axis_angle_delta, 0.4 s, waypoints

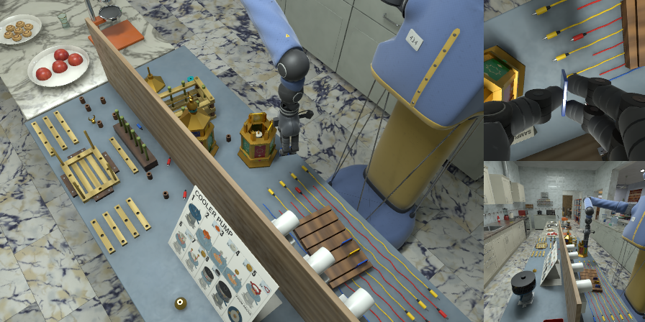R 606 -91 1048, 2 8 -100, 35 93 8, 0, tips 0 -11 176, 15 10 178, -15 10 178. Base. Camera 1185 537 2202, -30 -47 -83, -85 53 0

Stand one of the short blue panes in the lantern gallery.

position: 1.7 -12.3 3.4; rotation: -0.01 0.09 -1.00 5.1; thumb: 0.0 1.1 -0.5; index: 0.0 -0.8 -0.3; middle: 0.0 -0.9 -0.4
base: 0.0 0.0 0.0
